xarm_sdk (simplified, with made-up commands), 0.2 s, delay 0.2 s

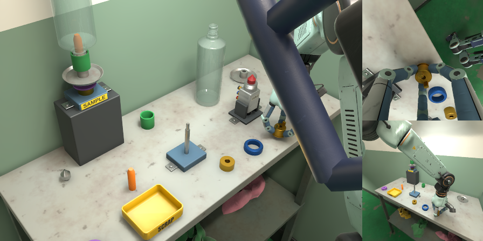R 291 -374 31, 1 0 -100, -30 95 0, 25, tips 0 -19 146, 19 11 146, -19 11 146. Base. Camera 31 428 705, 46 -62 -64, -79 -61 3
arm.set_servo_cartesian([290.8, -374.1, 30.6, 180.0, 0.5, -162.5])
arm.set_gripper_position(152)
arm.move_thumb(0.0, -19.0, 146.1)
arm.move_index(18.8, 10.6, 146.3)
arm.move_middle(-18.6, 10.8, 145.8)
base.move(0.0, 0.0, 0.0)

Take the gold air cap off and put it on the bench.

arm.set_servo_cartesian([290.5, -374.1, 18.5, 180.0, 0.4, -162.6])
arm.set_gripper_position(75)
arm.move_thumb(0.0, -20.1, 146.1)
arm.move_index(19.9, 10.6, 146.3)
arm.move_middle(-19.6, 10.9, 145.8)
base.move(-0.1, -0.2, 0.0)
